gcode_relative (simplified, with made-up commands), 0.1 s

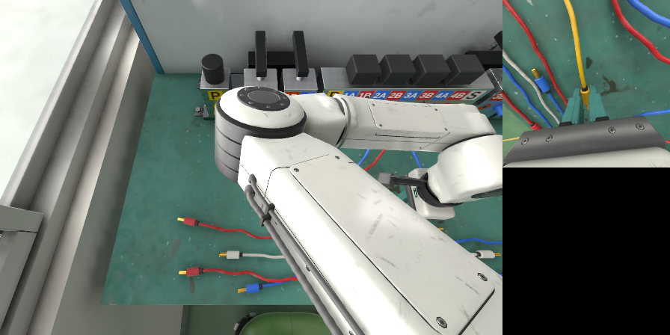R 611 -167 43, -1 -14 -99, 100 -8 0, 15. Base. Head 0 67. Camera 500 195 543, 39 0 -92, 0 -100 0

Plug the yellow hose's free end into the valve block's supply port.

G91 G1 X9.0 Y6.3 Z5.2 A0.4 B0.2 C3.8 S0.3
